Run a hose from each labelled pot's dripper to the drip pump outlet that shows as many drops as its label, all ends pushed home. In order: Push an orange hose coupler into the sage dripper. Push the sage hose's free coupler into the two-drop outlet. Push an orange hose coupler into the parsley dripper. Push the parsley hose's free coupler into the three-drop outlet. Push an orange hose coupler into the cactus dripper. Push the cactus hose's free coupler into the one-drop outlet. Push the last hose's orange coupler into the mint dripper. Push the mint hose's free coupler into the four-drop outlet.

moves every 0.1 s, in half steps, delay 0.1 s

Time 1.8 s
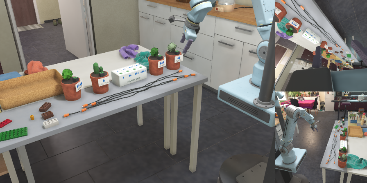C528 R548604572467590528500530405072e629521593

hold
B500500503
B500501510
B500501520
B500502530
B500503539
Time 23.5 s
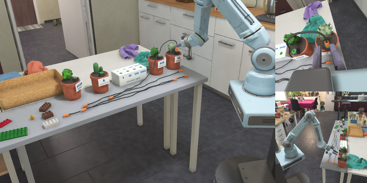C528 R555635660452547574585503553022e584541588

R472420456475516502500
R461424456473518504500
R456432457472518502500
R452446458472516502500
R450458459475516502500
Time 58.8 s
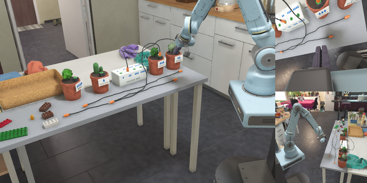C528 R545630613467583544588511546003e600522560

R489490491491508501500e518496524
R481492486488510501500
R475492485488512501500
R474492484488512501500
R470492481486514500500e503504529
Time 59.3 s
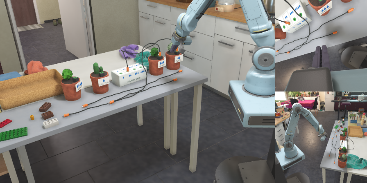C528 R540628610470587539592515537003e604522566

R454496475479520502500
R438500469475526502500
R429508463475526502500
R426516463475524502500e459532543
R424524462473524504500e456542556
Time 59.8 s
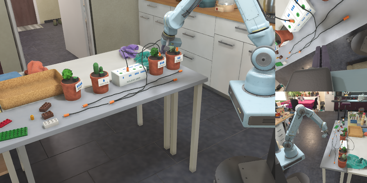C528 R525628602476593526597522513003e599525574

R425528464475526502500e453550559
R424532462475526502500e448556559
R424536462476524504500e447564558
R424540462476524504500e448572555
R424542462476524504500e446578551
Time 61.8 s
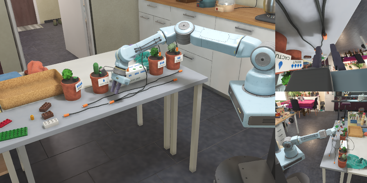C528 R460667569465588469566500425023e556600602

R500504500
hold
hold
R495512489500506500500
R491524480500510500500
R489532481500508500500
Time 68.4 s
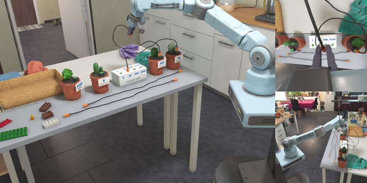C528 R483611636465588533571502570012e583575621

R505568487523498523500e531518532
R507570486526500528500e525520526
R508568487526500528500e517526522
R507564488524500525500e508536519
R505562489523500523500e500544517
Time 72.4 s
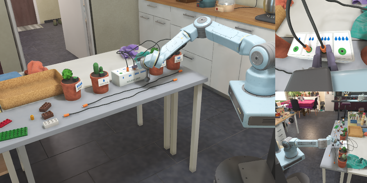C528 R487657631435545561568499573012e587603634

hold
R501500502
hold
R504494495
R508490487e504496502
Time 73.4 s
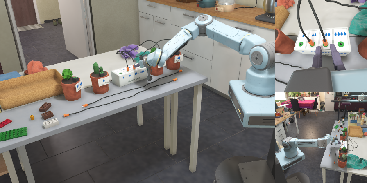C528 R490653625436547561570503571022e588600634

R492496467467518505500e484506491
R484500470467518505500
R481504472467518505500
R476504472467518505500
R474504472466516504500e479514487
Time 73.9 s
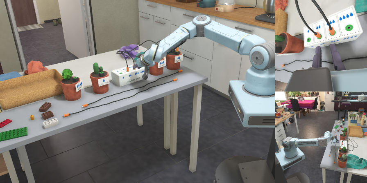C528 R488653616443562554580526554022e584600631

R473506470467516505500e479518487
R471508471466518506500e478516486
R470506470467518505500e477516484
R469506468467516505500e476516482
R468508466467516505500e475516481
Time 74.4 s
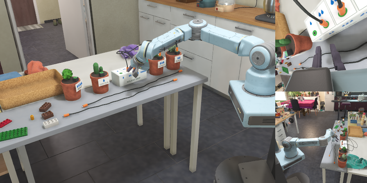C528 R480654608448575542585544529022e577604627

R467506469466518506500e479518483
R467506469466518506500e479522483
R466506468467516505500e478524481
R466506465467516505500e477524480
R468506466467518505500
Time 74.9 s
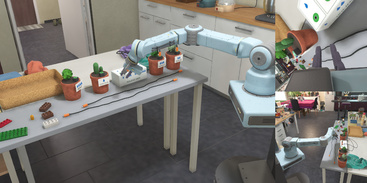C528 R471656599449583524585553498022e571610622

R466506468467518505500
R466504468467516505500
R467506469467516505500
R467506469466518506500
R467504469466518506500e481528479
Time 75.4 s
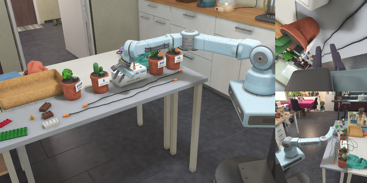C528 R462658590448585506580551468022e565615616

R469504468467516505500
R470504470468516507500
R471502471467518508500
R470502474467518505500
R470504474467518505500
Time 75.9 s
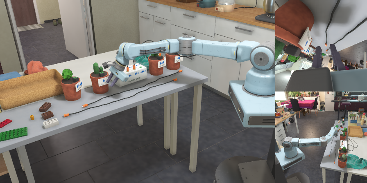C528 R453659581443581489569540440022e561621610

R472504473466518506500e490532482
R474504476466516506500
R478508479467516505500
R478510479467518505500
R480514482468518507500
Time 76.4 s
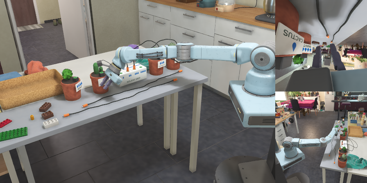C528 R446660574436573474556520419022e558628606

R483518485470516506500
R488526489476512504500
R490530492483508504500
R495532496492504503500
R498530497
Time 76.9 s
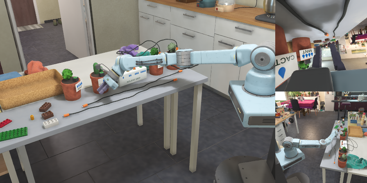C528 R441666570429562467544501410022e558636603

R499518498
R500506500
hold
hold
R492506498500496500500
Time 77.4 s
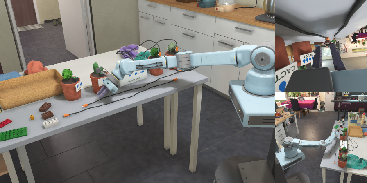C528 R441670570429562466543500410022e558638602

R481514496500492500500
R476522492500490500500
R476526490500492500500
R480524489500496500500
R483520490
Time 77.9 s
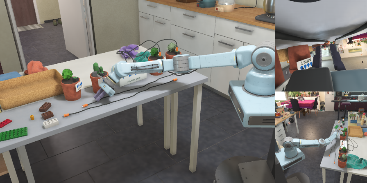C528 R436675568431562461549500413022e553640593

R487514495500500500500
R489510495
hold
hold
hold
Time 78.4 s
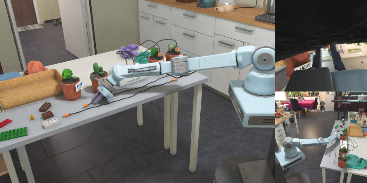C528 R433678567431562461549500413022e550639586

R500500500500500500484
hold
hold
hold
hold
hold
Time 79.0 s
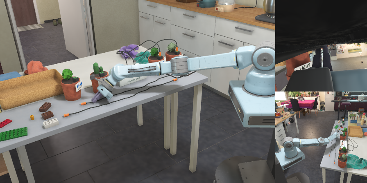C528 R433678567431562461549500413004e550639586

hold
hold
R521496513500496500500
R543490524500490500500
R562490538500488500500e553528585
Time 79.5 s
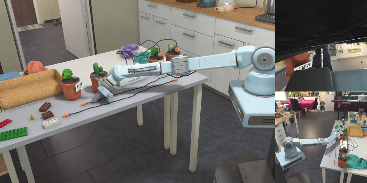C528 R435678567432562460550500414004e551640589

R572494538500486500500e560524588
R569496538500486500500e557506580
R562498535500488500500e550492570
R550504527499490498500e539494551
R536504521499492498518e528494534
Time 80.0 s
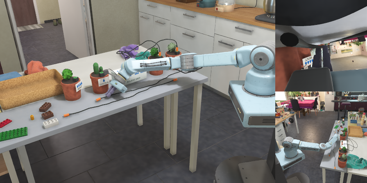C528 R452676578437561453560501420004e566643611

R520504511e514496517
R508502504500498500500e504498507
hold
R500496500
R496482498
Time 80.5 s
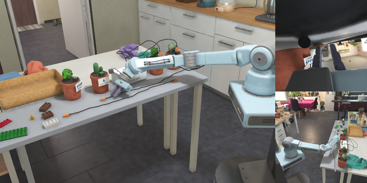C528 R457677581439561450563500422022e570643616

R495470496501500497500
R491466494508502490500
R489472491513504484500
R488478489515506480500
R489488491517506479500
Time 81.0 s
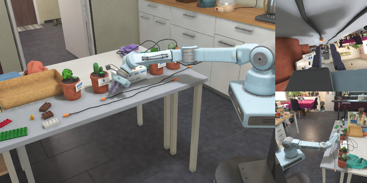C528 R455670579442568454562500421022e566633615

R490494492514506481500
R494498495512504485500
R496502498509504489500
R496504498506502491500
hold
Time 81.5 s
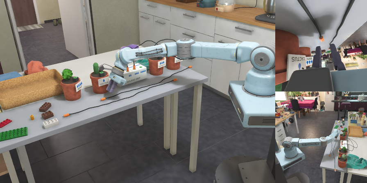C528 R453668577452581466558500418022e558623607

R500502500502500499500
hold
R500500500
R499500498
R491506497500504500500
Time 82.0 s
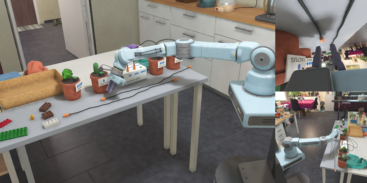C528 R453669577454583468558500418022e557622606

R481512493500510500500
R478516493500514500500
R482516495500514500500
R483520497500512500500
R485524496500510500500
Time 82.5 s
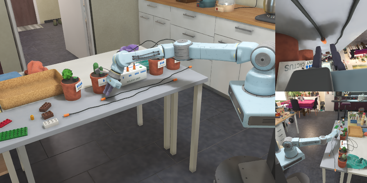C528 R448672576451583473549500413022e555623602

R489524495
R492520496
R492516496500500500500
R496512498
R498506501
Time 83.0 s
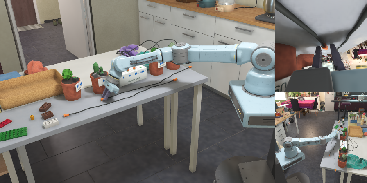C528 R446678575450583474546500411022e552626597

hold
hold
R499500498500500500478
hold
hold
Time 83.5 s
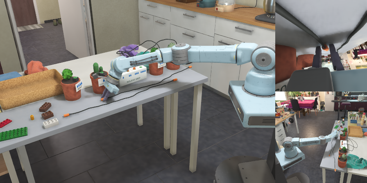C528 R445678575450583474546500411016e552627596

hold
hold
hold
hold
hold
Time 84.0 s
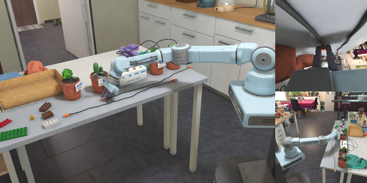C528 R445678575450583474546500411012e552627596

R505484489
R509464477
R510444462
R508434451502500499500e499458503
R504430442514504495500
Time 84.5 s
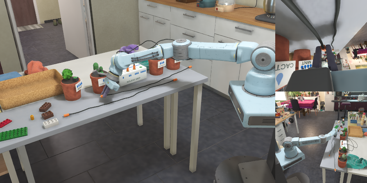C528 R447669568450583475546500411012e553621598

R501430437525506495500
R497432432530506494500
R493430425530508494500
R498438436536508492500
R505436446538504491500
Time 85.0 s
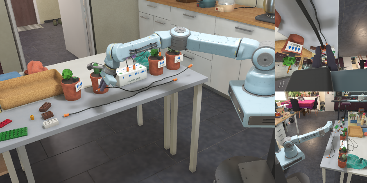C528 R447651552454589499541521411012e547603586

R510442450536502493500
R516446453535502491500
R521448459537502490500e492474424
R521452464538500489500e497480427
R521454471538496489500
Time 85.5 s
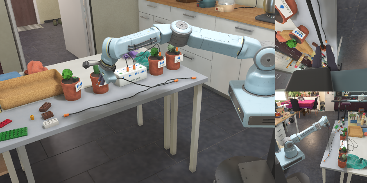C528 R452635539462587531543546422012e543590564

R520454477537494490500
R519458482535494488500
R515460487534492486500
R512462489534492486500
R510462493536490485500
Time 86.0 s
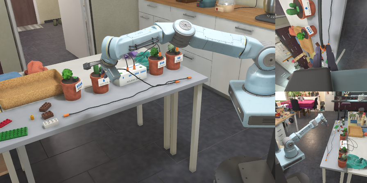C528 R457623534468576557554564445012e544585547

R504464495534486486500
R500466500532486486500
R498468501530484484500
R497468502530482484500
R496468508529482485500
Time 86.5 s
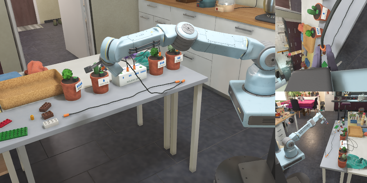C528 R457614533468560574569568475012e544585537

R493472507528480484500
R490474510526478482500
R488476511524478481500
R486478515523476480500
R484482516523474480500
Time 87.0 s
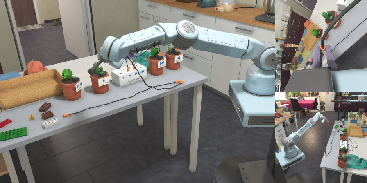C528 R455606536461547580581558506012e545584536

R484486518519474482500
R482488520518474480500e500494532
R479490522517474479500e500498532
R474494525514472478500e501496533
R474496530514470478500e500492539
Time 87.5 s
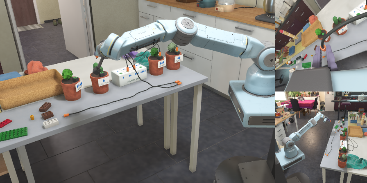C528 R449603541450541576585537536012e545582543

R475502534511472478500
R474508540509472477500
R477516545509470477500
R483522553509470477500
R489530563506472477500
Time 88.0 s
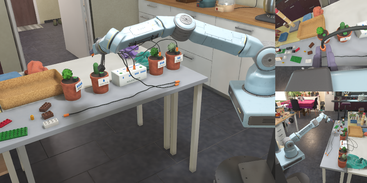C528 R442605552439546565577515562012e545581555

R497540567503474476500
R505548574501474477500
R511554584500482486500e517512590
R513558588500492493500e520520583
R514560585e517522568
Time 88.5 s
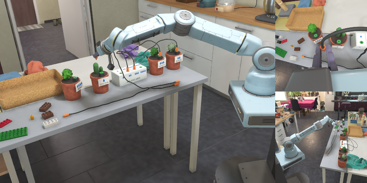C528 R443617573436556553564500577012e549581577

R511558577e514524556
R504552567
R498544554
R493534539
R491522526
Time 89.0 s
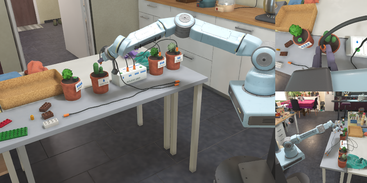C528 R444631591436556553564500577012e553588591

R495514513
hold
hold
hold
hold
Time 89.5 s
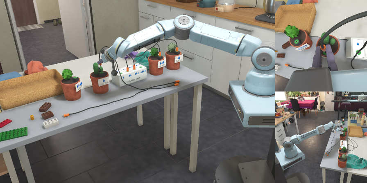C528 R443634594436556553564500577012e552591592

hold
hold
hold
hold
hold
